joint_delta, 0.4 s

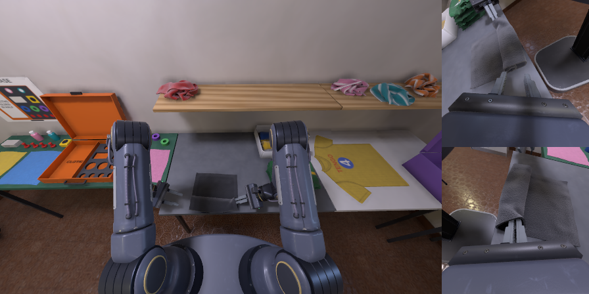R joints -12 64 -36 120 85 64 162, 349 -82 31, -1 79 -62, 96 18 21, 4. L joints -2 59 -51 113 67 77 145, 347 213 59, 0 -78 -63, -83 35 -43, 38. Torso joints 523. Base. Head 0 48. Camera 52 0 775, 67 0 -74, 0 -100 0

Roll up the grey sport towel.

R499499500500499500502496 L521444541509450451079506 B500500500 E501500
